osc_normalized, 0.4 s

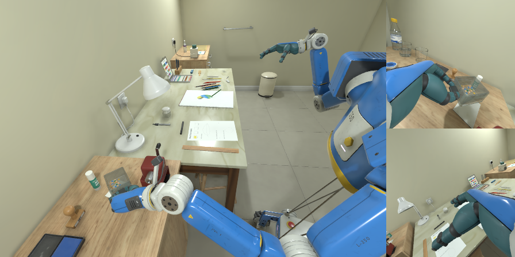R 405 -422 345, 53 74 -42, 83 -56 4, 96, tips 15 -12 123, 21 106 124, 4 106 125. L 752 389 126, 71 -43 -55, -52 -86 0, 7, tips 16 -31 124, 16 -62 125, 7 -44 63. Base. Camera 397 600 598, 34 -74 -58, -92 -39 -5

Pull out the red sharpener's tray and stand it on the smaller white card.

[0.000, 0.000, 0.000, 0.000, 0.000, 0.000, -1.00, 0.000, 0.000, 0.000, 0.000, 0.000, 0.000, 0.000, 0.000, 0.000, 0.219, -0.101, -0.263, -0.003, -0.003, -0.010, 1.00, 0.000, 0.000, 0.000, 0.000, 0.000, 0.000, 0.000, 0.000, 0.000, 0.000, 0.000, 0.000]
